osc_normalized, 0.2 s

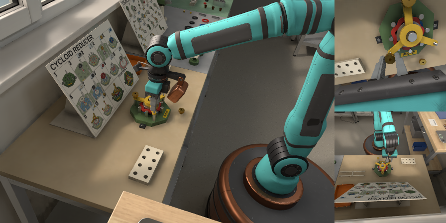R 623 82 824, 0 0 -100, -8 -100 0, 24. Camera 461 851 1465, 11 -76 -64, -97 -23 10

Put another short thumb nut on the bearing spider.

[0.002, -0.002, -0.023, 0.000, 0.000, 0.000, 1.00]
